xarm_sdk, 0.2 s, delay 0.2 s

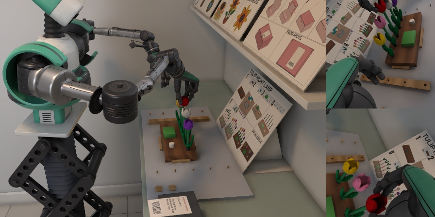R 472 64 210, 2 1 -100, 64 77 2, 31, tips 14 21 125, 25 67 126, 6 67 125, -10 41 60, -22 40 55. L 356 322 185, -6 -6 -100, -71 71 0, 55, tips 15 -12 124, 24 -82 125, 6 -81 125, -10 -40 66, -22 -39 59. Base. Camera 456 -1187 723, -5 91 -40, 100 4 -2
right.set_servo_cartesian([472.4, 63.9, 209.8, 178.9, 0.7, 140.3])
right.set_gripper_position(278)
right.move_thumb(14.2, 20.9, 124.8)
right.move_index(24.6, 67.1, 126.5)
right.move_middle(6.0, 67.4, 125.5)
right.move_ring(-9.6, 41.2, 60.3)
right.move_little(-21.7, 40.2, 54.6)
left.set_servo_cartesian([355.8, 321.7, 184.8, 179.9, -4.8, -134.9])
left.set_gripper_position(483)
left.move_thumb(14.9, -11.8, 124.4)
left.move_index(24.1, -81.5, 125.0)
left.move_middle(6.2, -81.3, 125.5)
left.move_ring(-9.8, -40.0, 65.9)
left.move_little(-21.7, -38.8, 59.4)
base.move(0.0, 0.0, 0.0)

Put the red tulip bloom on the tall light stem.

right.set_servo_cartesian([472.4, 63.9, 209.4, 178.9, 0.7, 140.4])
right.set_gripper_position(453)
right.move_thumb(15.1, 12.4, 124.8)
right.move_index(23.6, 80.0, 125.5)
right.move_middle(6.0, 79.4, 125.5)
right.move_ring(-9.6, 41.2, 62.3)
right.move_little(-21.7, 40.2, 56.6)
left.set_servo_cartesian([355.9, 321.7, 184.9, 179.9, -4.8, -134.9])
left.move_thumb(14.9, -11.9, 124.4)
left.move_ring(-9.8, -40.0, 65.8)
left.move_little(-21.5, -38.8, 59.4)
